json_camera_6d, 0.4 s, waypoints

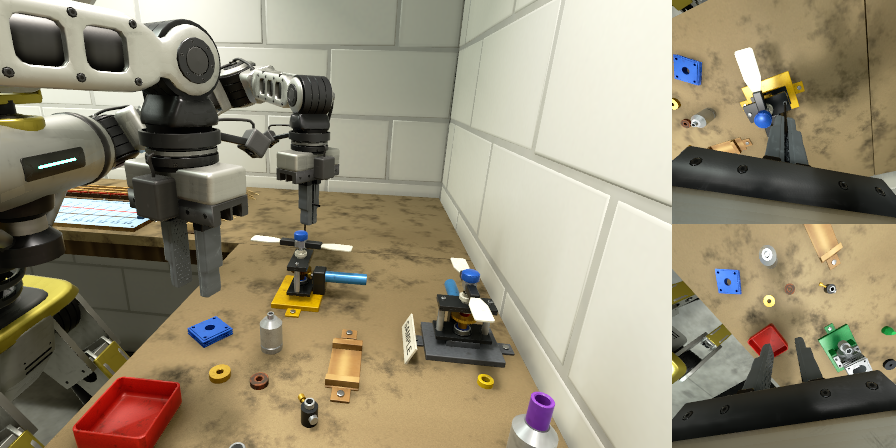R -146 56 396, -3 94 33, 89 18 -42, 30. L -50 -13 688, -4 94 33, 63 -23 74, 2. Base. Camera 1210, 3 -94 -33
{"right": {"position": [-0.146, 0.056, 0.396], "rotation": [0.460, -0.280, 0.843, 0.888, 0.178, -0.425], "gripper": 0.030}, "left": {"position": [-0.050, -0.013, 0.688], "rotation": [-0.776, -0.234, 0.586, 0.630, -0.235, 0.740], "gripper": 0.002}, "base": [0.000, 0.000, 0.000]}

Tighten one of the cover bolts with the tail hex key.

{"right": {"position": [-0.146, 0.056, 0.396], "rotation": [0.460, -0.280, 0.843, 0.887, 0.178, -0.425], "gripper": 0.030}, "left": {"position": [-0.052, -0.011, 0.686], "rotation": [-0.543, -0.294, 0.786, 0.839, -0.152, 0.523], "gripper": 0.000}, "base": [0.000, 0.000, 0.000]}
